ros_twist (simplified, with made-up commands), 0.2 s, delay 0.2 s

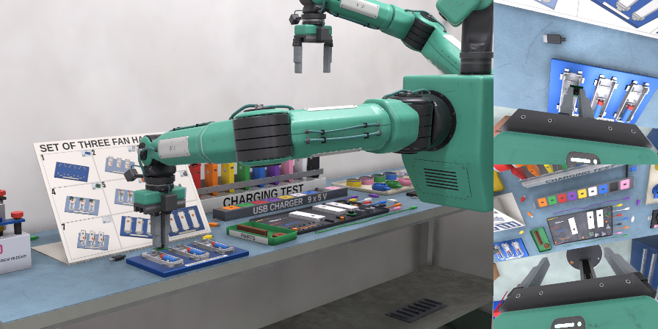R 536 36 1236, 0 0 -100, 0 -100 0, 110. L 469 620 852, 0 0 -100, 1 -100 0, 11. Base. Camera -766 1495 1255, 73 -67 -15, -68 -73 0

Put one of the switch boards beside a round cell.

right_twist: {linear: {x: 0.000, y: 0.000, z: 0.000}, angular: {x: 0.00, y: 0.00, z: 0.00}}
right_gripper: {position: 0.110}
left_twist: {linear: {x: -0.003, y: 0.001, z: -0.008}, angular: {x: 0.00, y: 0.00, z: 0.00}}
left_gripper: {position: 0.008}
cmd_vel: {linear: {x: 0.000, y: 0.000}, angular: {z: 0.00}}
